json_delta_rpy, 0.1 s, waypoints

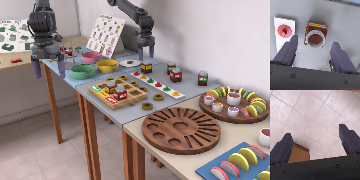R 546 -276 209, 5 0 -100, 49 87 2, 94. L 163 288 100, 0 0 -100, -24 97 0, 68. Base. Camera 1561 -265 573, -86 29 -42, 33 94 -3

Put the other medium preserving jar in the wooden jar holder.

{"right": {"position": {"x": -0.2, "y": -1.1, "z": -0.4}, "rotation": {"roll": 0.0, "pitch": -0.3, "yaw": 0.4}}, "left": {"position": {"x": 0.0, "y": 0.0, "z": -30.0}, "rotation": {"roll": 0.1, "pitch": 0.0, "yaw": 0.0}}, "base": {"forward": -0.2, "left": 0.2, "turn_left": 0.0}}
